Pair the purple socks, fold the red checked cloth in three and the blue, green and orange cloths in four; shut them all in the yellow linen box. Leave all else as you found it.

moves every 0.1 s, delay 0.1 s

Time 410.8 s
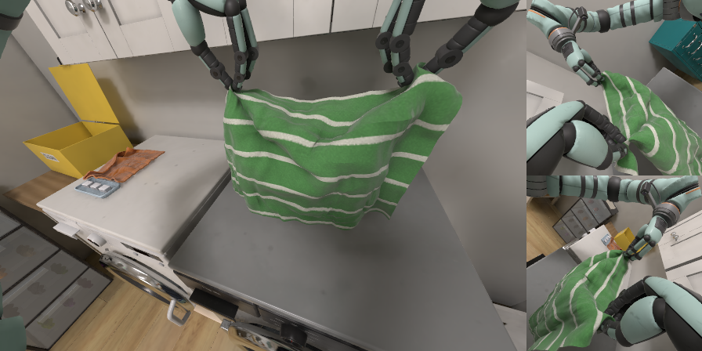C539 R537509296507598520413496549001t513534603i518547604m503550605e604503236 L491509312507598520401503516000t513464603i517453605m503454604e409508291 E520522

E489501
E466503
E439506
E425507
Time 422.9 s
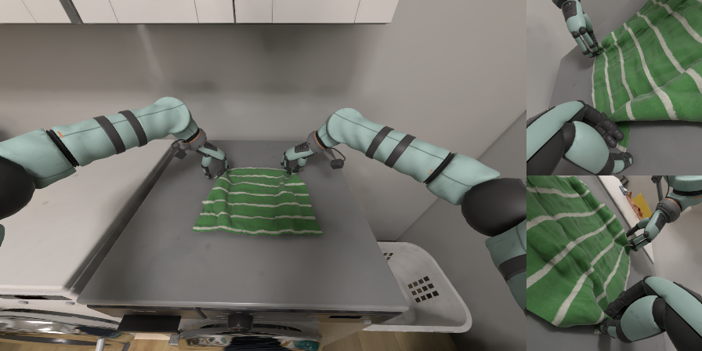C542 R526590357500598518402497518000t513534604i518546605m503548605e591550288 L465590352481598491411479460017t513476604i517447605m503446605e412538287 E500524

R500500499500500500500t501512495i499491496m500495498 L500501499i501497501
Rt501514495i499490496
Rt501515494m501495498 L499501499i501496501m500498501
R502500500t501511496i500493497m501496498 L498501500i500495501
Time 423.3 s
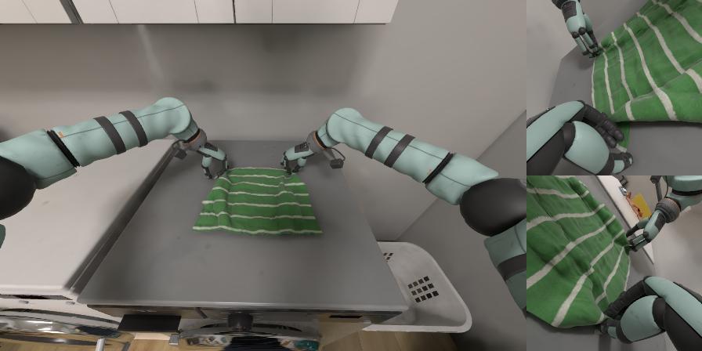C542 R526590357500598518402496518000t513534604i517546605m503548605e591550288 L465590352481598491411479460016t513476604i518448605m503447605e412538288 E500524

R503500500t501502499i500498499m501499499 L497501502m500497501
R504500500t500495500i500504500m500502500 L496501504i500495501
R504499501t500496500i500503500m500501500 L496501504
R504499501t500492500i500507500m500505500 L496501504
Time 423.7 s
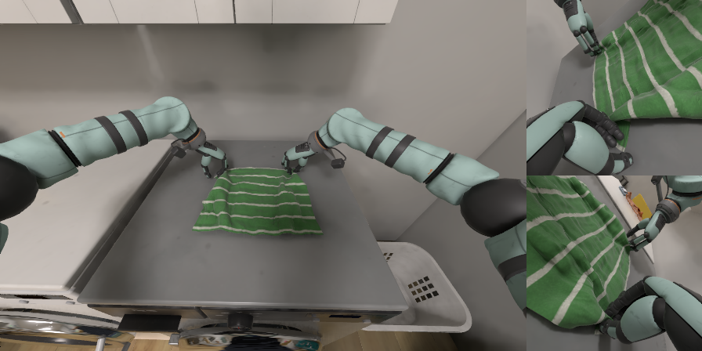C542 R527590358500598518402497518002t513533604i518546605m504548605e591550288 L464590354481598491411479460018t513476604i518446605m503445605e413539288 E500524

R503499500t500496500i500505500m500502500 L495501504i500496501
R503499500t500493500i500508500m500505500 L495501504
R503499500m500502500 L496501504
R503499500t500492500i500508500m500505500 L496501503
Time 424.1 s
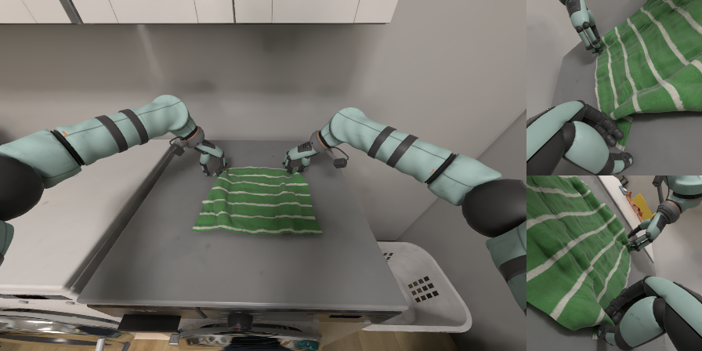C542 R528590358500598518402497518012t513527604i518553605m504552605e592551288 L463590356481598491411479460019t513476604i518445605m503445605e414539288 E500524

R503499500m500503500 L496501503
R503499500t500492500i500507499m500505500 L496501504i500497501
R503499500t501493500i500502500m500504500 L496501504m500500501
R503499500t501492500m500505500 L495501503
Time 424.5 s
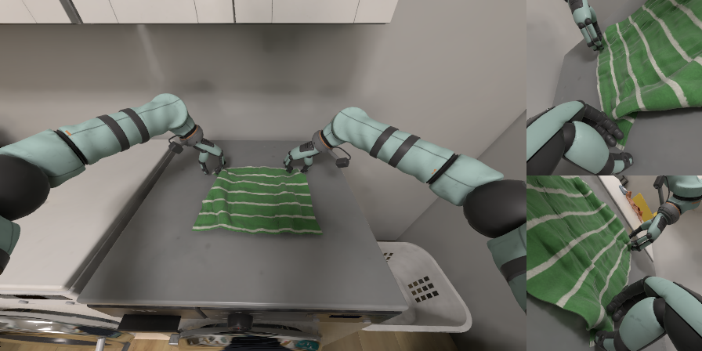C542 R530590358500598518402497518026t512520604i518561605m503556605e592551287 L461590358481598491411479460019t513476604i518445605m503444605e415540289 E500524

R503499500t501492500i500501501m500505500 L495502503
R503500501t500493500m500504500 L496502504
R503501501t500493500i500503500m500504500 L496502504
R504501501i500504500m500503500 L495501504
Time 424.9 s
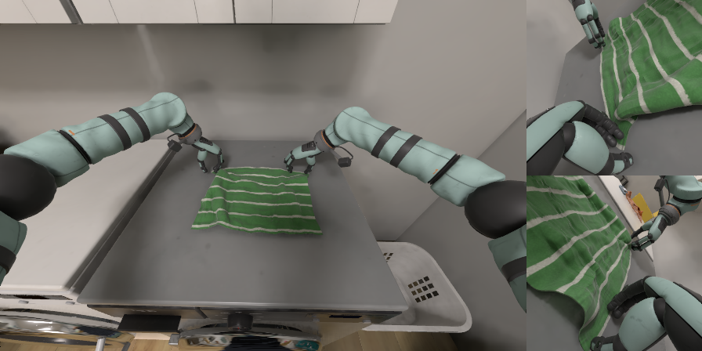C542 R531590359500598518402497518037t513513604i518562605m503562605e592551287 L460590360481598491411479460019t513476604i518445605m504445606e416541290 E500524

R504502501 L495502503m500500499
Ri500504500
Rt500494501 L498502500i499498501
hold
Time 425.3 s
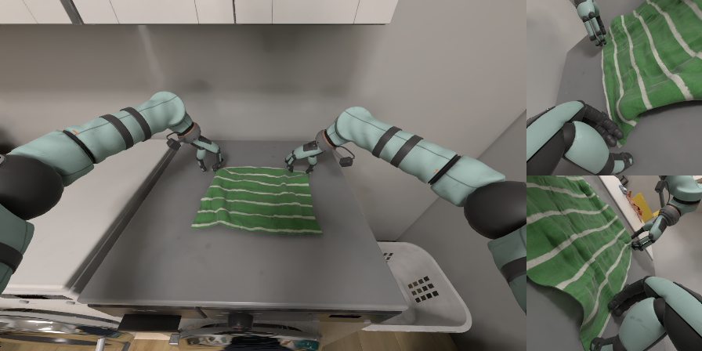C542 R532591360500598518402497518040t513512604i518565605m503565605e593551288 L459590361481598491411479460019t513476604i518444606m504445605e418541291 E500524

hold
Li500499500
Rt501497500i500501500
R501499499t501505500i500497500m500498500 L499500499t500502500i500496500m500498500
R501492499t501511499i500493499m500496499 L499492499
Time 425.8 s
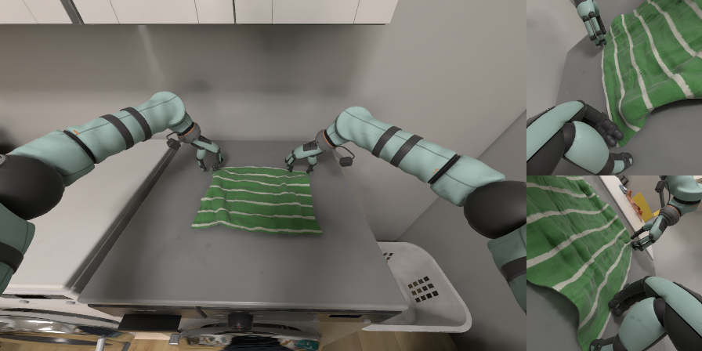C542 R532590360500598518402497518042t512511604i518567605m503565605e593551288 L459590362481598491411479460019t513476604i517445605m504445605e418541291 E500524

R500483499t501514498i500491499m500495499 L500483499t500504500i500494500m500497500
R500478498t500498500i500501500m500502500 L500478498i500497500
R498479493t499492501i500506501m500505501 L502478496501501500500t500504500m500497500
R492483479498498500500 L510484496503504499500t500504500i500498499m500496500
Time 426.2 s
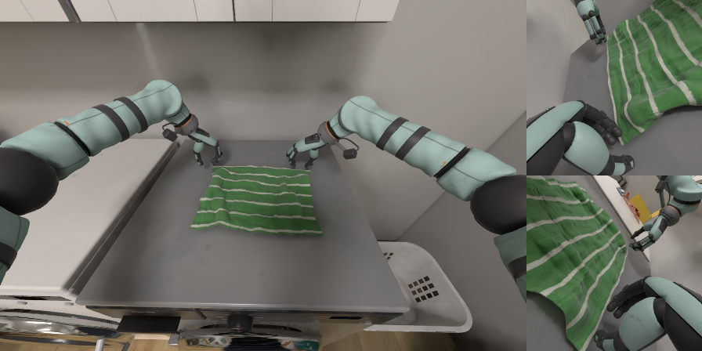C542 R532584359500598518402497518031t513519604i518562605m503563605e593548287 L459583361481598491411479460026t513480604i517440606m504442605e418538290 E500524

R487487466497496500500 L517488497504506497500
R485490462496495500500t500497500i500502500m500502500 L520490497505507497500t500505500i500496500m500495500
R484490461496495500500t500497500i500502500m500503500 L521490496505508497500
R484489460496495500500i500502500e506491496 L520491496505508497500t500506500i500495500m500494500
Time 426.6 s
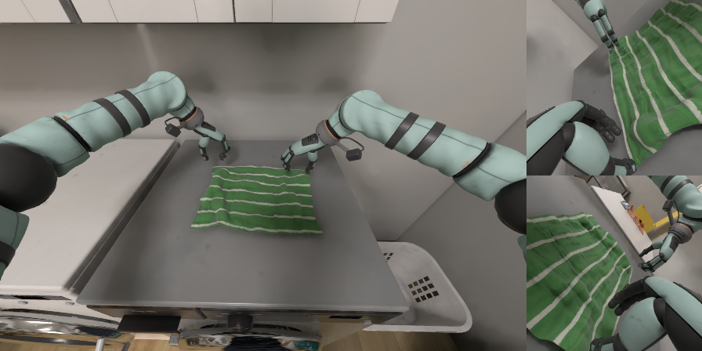C542 R527579345500599514401498513043t512512605i518567605m503567605e597545284 L466578361484599499407484468035t512484604i517437605m504437605e419537290 E500524

R484489460496496500500t500497500i500503500m500503500e505490496 L519491496506508497500t500503500i500497500m500497500
R484489461496496500500e504493497 L519490496506508497500t500506500i500494500m500494500
R483492463496495500500e500496500 L521493497505508496500
R478501469496495501500e494501504 L526501498505507496500
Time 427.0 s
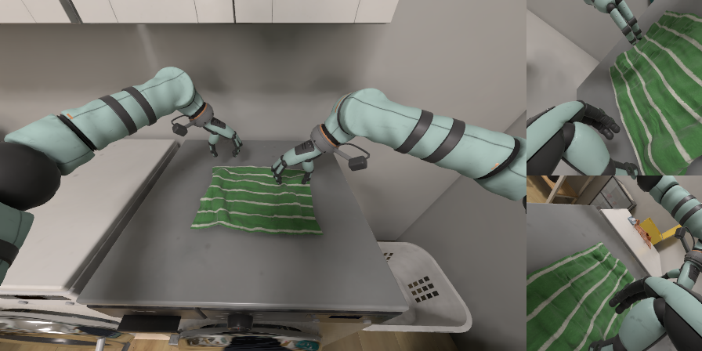C542 R520574328499600509400499507049t512509605i518570605m503570605e601540282 L475574360489599509403491478045t512490604i517432605m503431605e420536290 E500524

R473508475496496501500 L529508499506507496500
R471511477496496501500 L531511500506507496500e515510505
R471510478496496501500 L531511499506507496500
R472509478497496501500 L531510499506507496500
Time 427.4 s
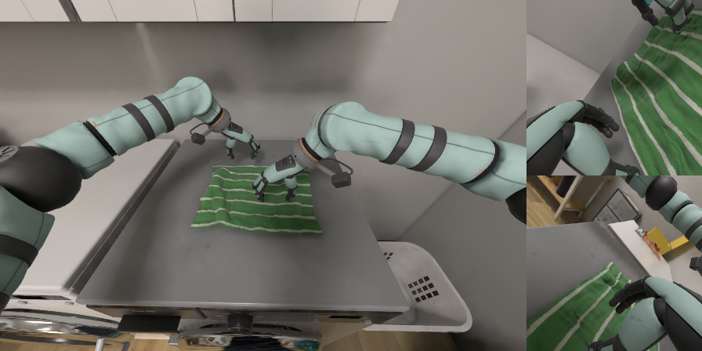C542 R508578317498600503400498500049t512508605i518570605m503571605e597540284 L488578360496598518401498489050t512492604i517430605m503429605e425539292 E500524

R475510479497496501500 L528510498505506496500
R483511487 L518511498503503498500
R491512495 L509512498
R494512497 L505512499
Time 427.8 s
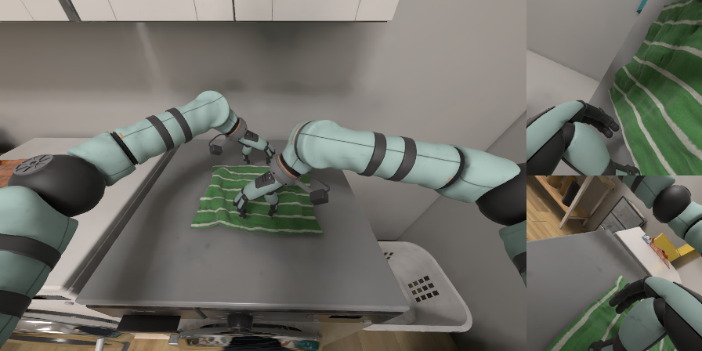C542 R499583311497600500400497496049t512508605i518570605m503571605e591543287 L499583360501597524400502496050t512492604i517430605m503429605e430544293 E500524

R495510497 L504510499
R498505498 L502505498
R500501499
hold
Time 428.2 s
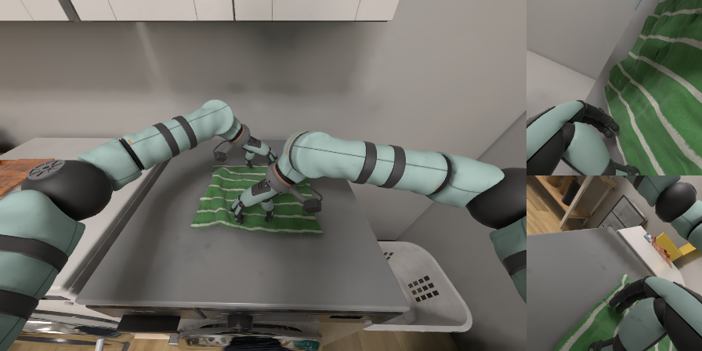C542 R497587310497600500400497496049t512508605i518570605m503571605e590546288 L500587360501597524400503496050t512492604i517430605m503429605e431546294 E500524

hold
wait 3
R500499500
hold
hold
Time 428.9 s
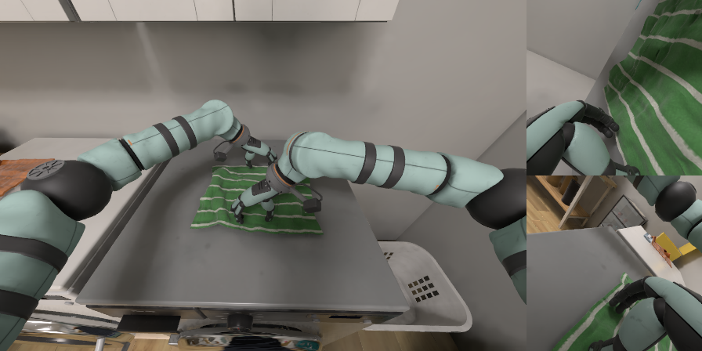C542 R497587310497600500400497496049t512508605i518570605m503571605e590546288 L500587360501597524400503496050t512492604i517430605m503429605e431546294 E500524

hold
R500501498 L500501499
R500506498 L500505499
R500509499 L500508499
R500508499 L500508499
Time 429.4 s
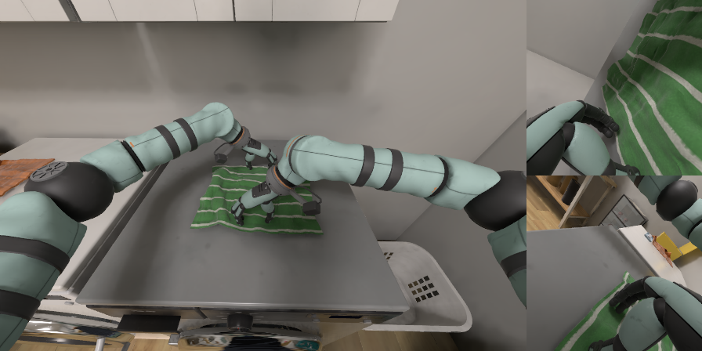C542 R497589310497600500400497496049t512508605i518570605m503571605e590547288 L500589361501597524400503496050t512492604i517430605m503429605e431547294 E500524

R500506499 L500506499
Rt501500500 L500506500t501500500
R500503501 L500505501i501500500
Rt503500501 L499504501t503500500
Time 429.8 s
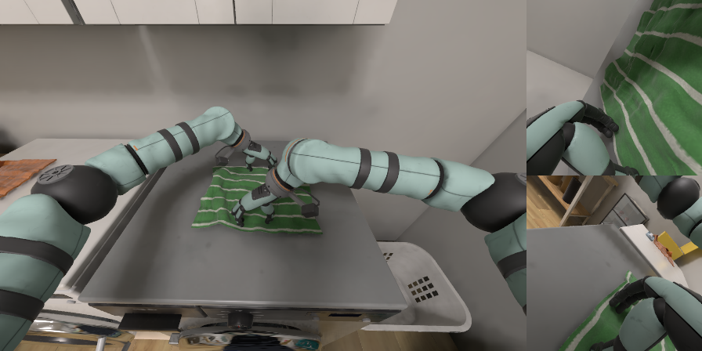C542 R497591311498600500400498496050t511508604i518570605m503571605e590548290 L500591362502597524400503495050t511492604i517430605m503429605e432549295 E500524

R500502501 Li502500500
Rt503500501
R500502499 L500503500t503499501
Rt502500500i500499500m500499500 Lt503498501i501502500m500501500
R500501499t501502500i500498500 L500503499t502498500i500501500
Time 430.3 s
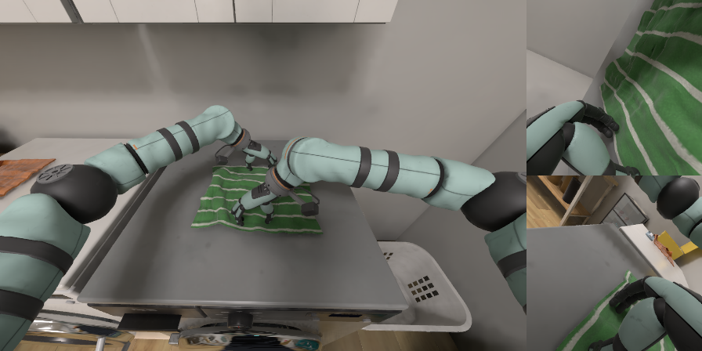C542 R497590311498600500400498496050t512508605i518570605m503571605e589548289 L500590361501597524400503495051t512492604i518430605m503429605e432549295 E500524

Rt501499500i500499500 Lt501493500i500504500
Rt501502500i500498500m500499500 L499503499t501487499i499507500m500503500
Rt501509499i500495499m500497499 L499502499t502481498i500511499m500505499
Rt501503500i500499500m500498500 Lt502483498i500511499m500506499
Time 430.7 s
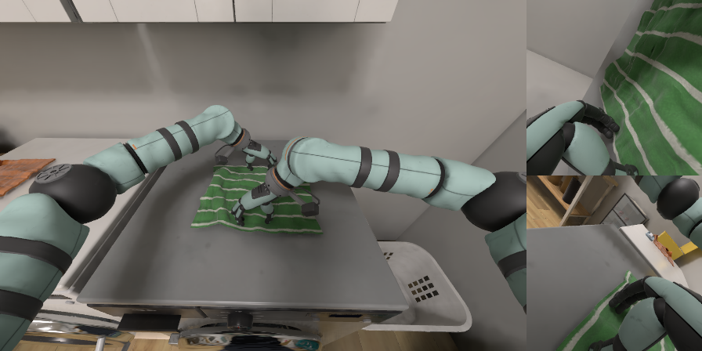C542 R497590311498600500400498496048t512508605i518569605m503570605e590548289 L500590361501597524400503495042t511487604i517433605m503431605e432548295 E500524

Rt501505500i500497500m500498500 Li500509499m500505499
Rt501500500i500500501 L499503499t501498500i500504500m500503500
R500502499t501503500i500498500 Lt500506501i500499501m500500501
Rt501510499i500494499m500497499 Lt499512502i501494501m500497501
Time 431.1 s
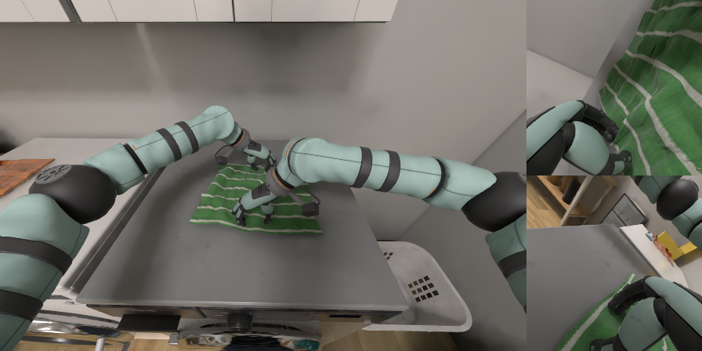C542 R497590311497600500400497496043t512511604i518566606m503567605e589548289 L500590361502597524400503496023t513474603i517440604m504437604e431549294 E500524

Rt501514498i500491498m500495499 Lt499513502i501494501m500497501
Rt501512499i500494499 Lt500512501i501493501
R499501500t501505500m500497500 Lt501512501i501494501
R499501500t500500501i500500501 Lt501510501i501495501
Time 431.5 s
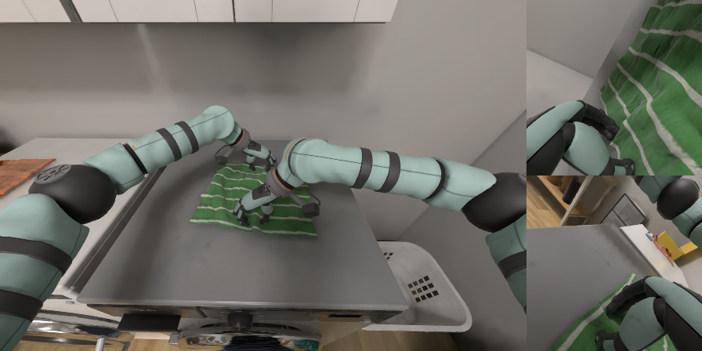C542 R497590311497600500400497496025t513522603i518558604m503563604e590548289 L500590361502597524400503495036t512484604i517436605m503434605e431549294 E500524

Rt500498501m500499501 Lt502508501i501495501
R500502500t500498501 Lt502506500i501495500
Rm500498500 Lt502502500i500498500m500501500
Rt500497501i500501500m500499500 Lt502495500i500503500
Rt500494501i500503500m500501500 Lt502488499i500508499m500503499
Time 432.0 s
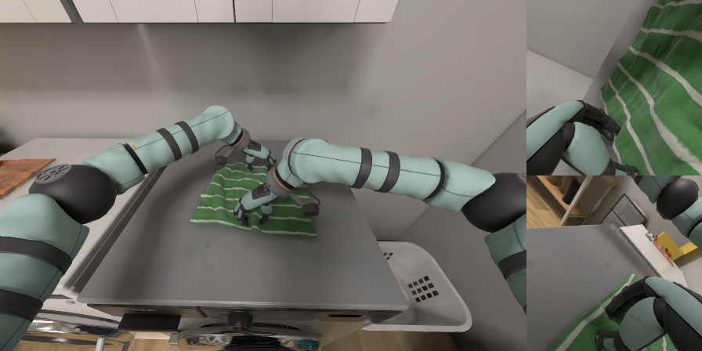C542 R497590311497600500400497496024t513523604i518558605m503561605e590548289 L500590361502597524400503496045t511491604i518433605m503434605e432549295 E500524

Rt500492501i500506500m500504500 L500503500t502481497i500512498m500505499
Rt500491501 Lt502482497i500512498m500505499
Rt500490501 Lt502488498m500505499
Rt499490501 Lt501498500i500503500m500503500
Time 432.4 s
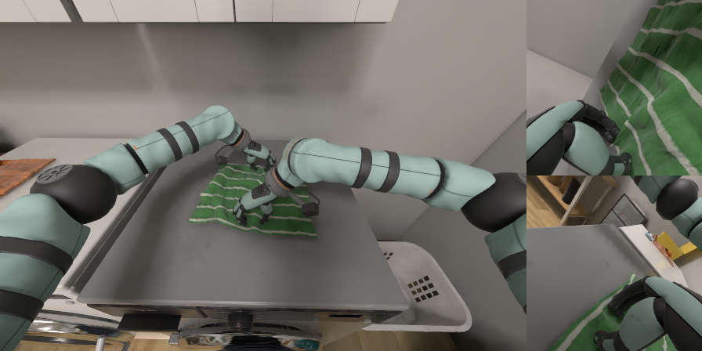C542 R497590311497600500400497496031t513520604i518564605m503564605e590548289 L500590361502597524400503496020t513474602i517444604m504439604e432549294 E500524

Rt499490501 L499503499t500503501i500501501
Rt499490501 Lt500505502i500500501m500501501
Li500499501
Rt500495500m500499500
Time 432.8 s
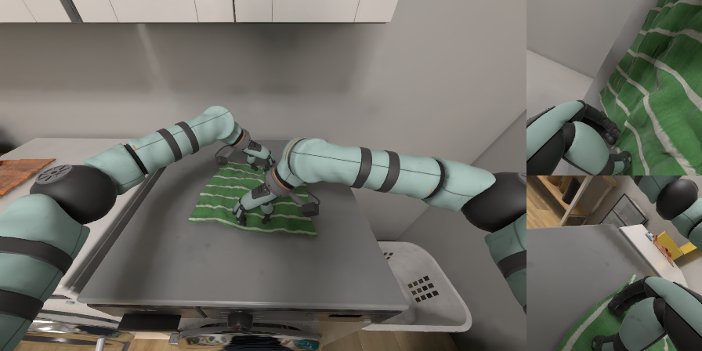C542 R497590311497600500400497496038t512514604i518564605m503565605e590548289 L500590361502597524400503496019t513475603i517445604m504442605e432549295 E500524

Rt501503500i500498500 L499504500t500504501i501498501
R500502500t501511499i500494500m500497500 Lt500507501i501495501m500498500
Rt502517497i500491499m500496499 Lt500509501i501493501m500495500
Rt501516497i500491499m500495499 Lt500509501i500492501
R500502499t501509498i500495499m500496499 L499503499t500510501i500491501
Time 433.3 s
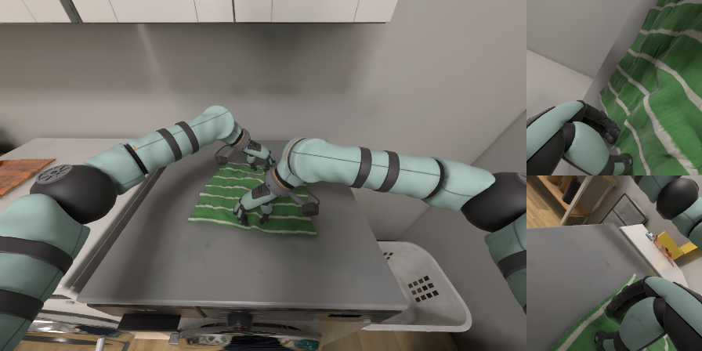C542 R497590311497600500400497496022t513525603i518558605m503561605e589548289 L500590361502597524400503496024t512478603i518443604m504439605e432549295 E500524

Rt500501500i500498500m500497500 Lt501510501i500491501
Rt500497502i500501501 Lt501509501i501492501
R500502499t499495502 Lt502508501i501493501
Rm500500501
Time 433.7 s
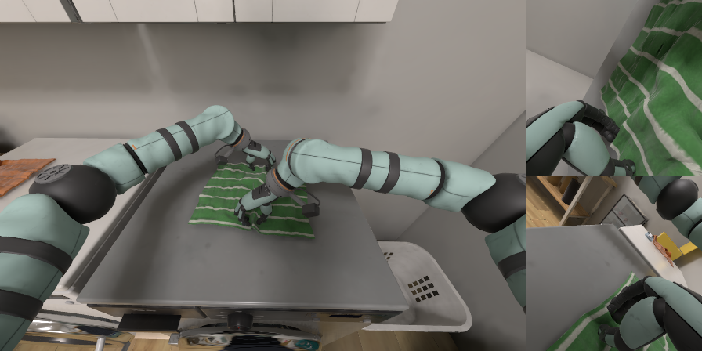C542 R497590311497600500400497496015t513528603i518555604m504558604e590549289 L500590361502597524400503496035t511484604i517436605m504437605e432549294 E500524

Rm500499500 Lt502502501i501497501
Rt500496501i500502500m500500501 Lt501498500i500501500
R500502500t500493502i500504501m500502501 Lt502490499i500506500m500502500
Rt500490502i500506501m500504501 Lt502484497i500510498m500504499
Rt500489502i500506501 Lt502482496i500512498m500505499
Rt500488501i500506500m500504500 L499503500i500510498m500505499
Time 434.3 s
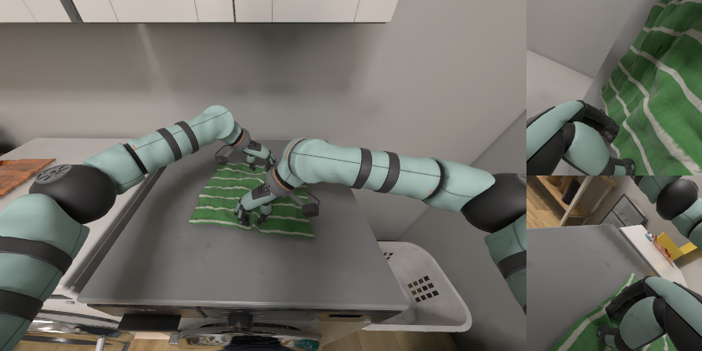C542 R497590311497600500400497496019t513526603i518557605m503559605e590549289 L500590361502597524400503496029t512479604i517437605m504438605e432549295 E500524

Rt500488501m500503500 Lt500497500i500505500
Rt499488501 Lt500503502i500501501m500502501
R501502499t499489501i500501500m500500499 L499503499t500505502i500499501
Ri500499500m500499500 Lt500504502
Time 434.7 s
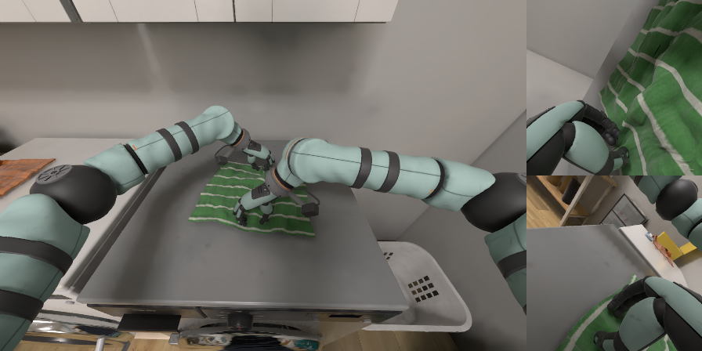C542 R497590311497600500400497496031t513519604i518563605m503563605e590548289 L500590361502597524400503496014t513470602i517445604m504443604e432549294 E500524

R501502500t500495501i500499500 Lm500501500
Rt501501500 Lt500503501i501499501
Rt501508499i500497499m500499499 L500504500t500506501i501497501m500498500
Rt500503500i500498500m500499500 Lt500509501i501496501m500496500
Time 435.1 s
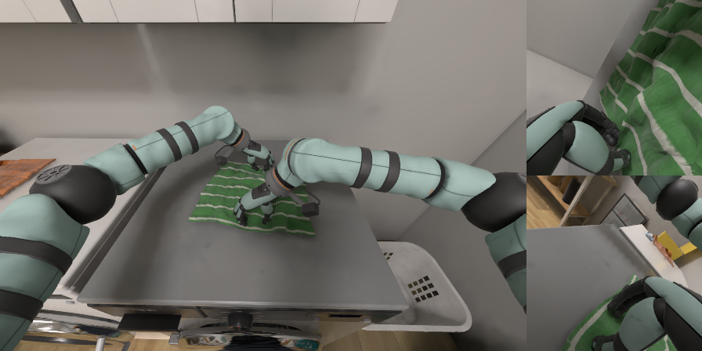C542 R497590311497600500400497496034t512516604i517562605m503562605e590548289 L500590361502597524400503495015t513472603i517445604m504444605e432549295 E500524

Rt500505500i500498500m500498500 Lt500509501i501495501
Rt500499501i500502501m500500501 Lt500510501i501493501
Rt500502500i500499500m500499500 L499503499t500509501i501492501
Rt500499500i500500501m500501500 Lt500509501
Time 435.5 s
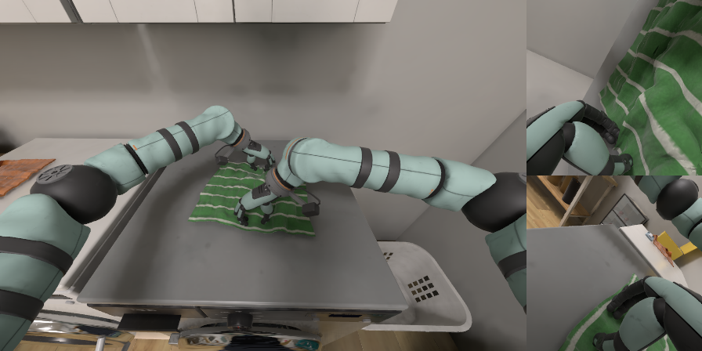C542 R497590311497600500400497496030t512518604i517561605m504561605e590548289 L500590361502597524400503495024t512478604i518443604m504440605e432549295 E500524

Rt500501500i500499500m500498500 L499504500t501504501i500496501
Rt500503500i500498500 Lt501496500i500500501m500501500
Rt501510498i500494498m500496499 Lt502489498i500505499m500503499
Rt501516496i500490497m500495498 L499503500t502483496i500509498m500505499
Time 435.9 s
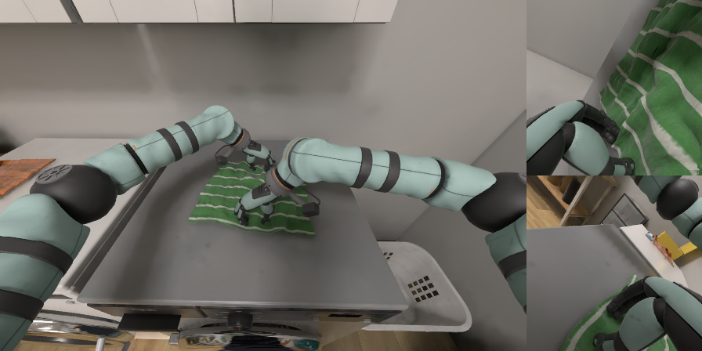C542 R497590311497600500400497496028t512519604i517559605m504559605e590548289 L500590361502597524400503496027t512481604i518441605m504440605e432549295 E500524

R499503500t502516496i500491498m500495498 Lt502485496i500510498
Ri500494499m500496499 L499503499m500504499
Rt500504499m500497500
Rt500499501i500500501 Lt500501501i500501500m500501500
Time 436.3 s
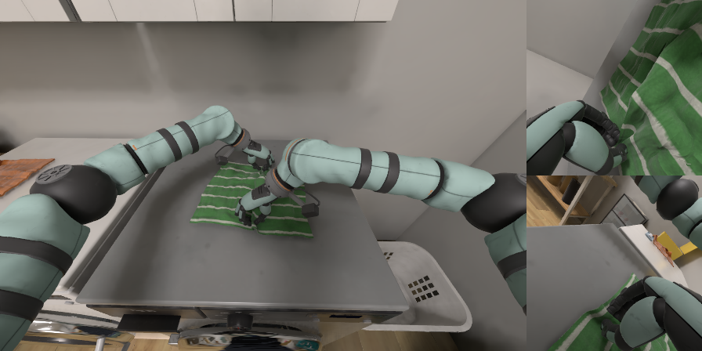C542 R497591311497600500400497496004t514535600i517550603m504553603e590548289 L500590361502597524400503496005t514465600i517450603m504445604e432549294 E500524

R500501499t499496502i500502501m500500501 L499503499t499505502i500498501m500500501
R500502499t499495502 Lt499506502m500499501
Rt499495502i500503501m500500501 Lt499506502i500497502
Rt500495502 Lt500505502
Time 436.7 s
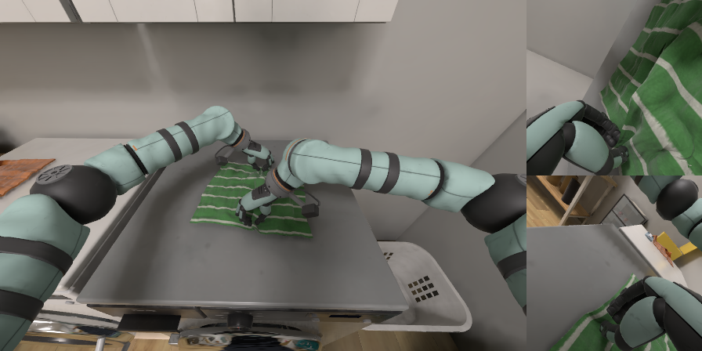C542 R497591311497600500400497496006t513532602i517550603m504552604e590549289 L500591361502597524400503496009t513469602i517450603m504446604e432549294 E500524

R500503500t500495502i500503502 Li500497502
Rt500495502m500501501 Lt500503501i501496501
Rt500494502i500503501m500502501 Lt500504501m500500501
R501503500t499493502m500502501 Lt500504501i501496501
Rt499495502i500502501m500501501 Lt500503502
R500502500t499494502i501502501 Lt500502501
Lt501495499i500501500m500503499
Rt500493502 Lt502489496i500506498m500505498
